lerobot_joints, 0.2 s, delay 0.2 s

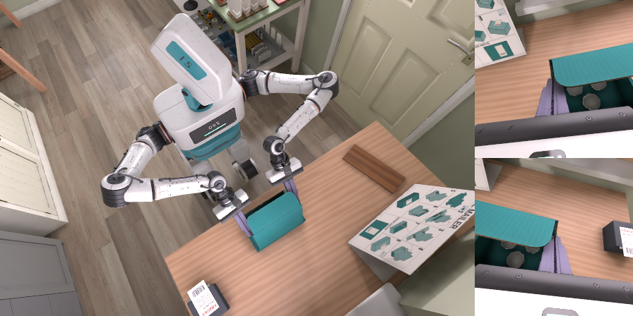R joints 130 28 -122 117 72 -60 89, 542 -101 953, 66 4 -75, 8 -100 2, 2. L joints 112 38 -102 119 64 -75 82, 541 119 951, 66 -3 -75, -6 -100 -2, 2. Torso joints 260. Base. Camera 682 -133 1954, -39 14 -91, 53 84 -9
{"right_j1.pos": 129.8, "right_j2.pos": 28.3, "right_j3.pos": -122.2, "right_j4.pos": 117.0, "right_j5.pos": 72.1, "right_j6.pos": -59.7, "right_j7.pos": 89.3, "right_grip.pos": 1, "left_j1.pos": 111.7, "left_j2.pos": 37.7, "left_j3.pos": -102.1, "left_j4.pos": 118.6, "left_j5.pos": 64.3, "left_j6.pos": -75.4, "left_j7.pos": 82.2, "left_grip.pos": 1, "t1.pos": 259.6, "forward.pos": 0.0, "left.pos": 0.0, "turn_left.pos": 0.0}

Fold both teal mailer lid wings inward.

{"right_j1.pos": 125.4, "right_j2.pos": 21.1, "right_j3.pos": -123.8, "right_j4.pos": 121.3, "right_j5.pos": 55.2, "right_j6.pos": -69.6, "right_j7.pos": 118.3, "right_grip.pos": 0, "left_j1.pos": 107.9, "left_j2.pos": 32.3, "left_j3.pos": -106.8, "left_j4.pos": 123.9, "left_j5.pos": 46.3, "left_j6.pos": -82.8, "left_j7.pos": 106.1, "left_grip.pos": 0, "t1.pos": 260.5, "forward.pos": 0.0, "left.pos": 0.0, "turn_left.pos": 0.0}
